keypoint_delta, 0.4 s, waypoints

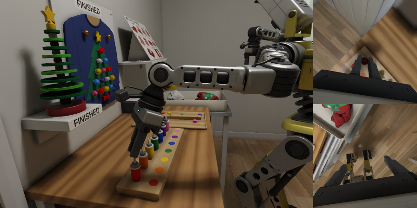R 595 111 1134, 0 100 0, 82 0 58, 110. L -73 241 418, -40 91 -13, -32 0 95, 20. Base. Camera 356, -1 27 96, 100 5 0

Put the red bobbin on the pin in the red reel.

R500500500 L500505500503499490497499509 B500500500
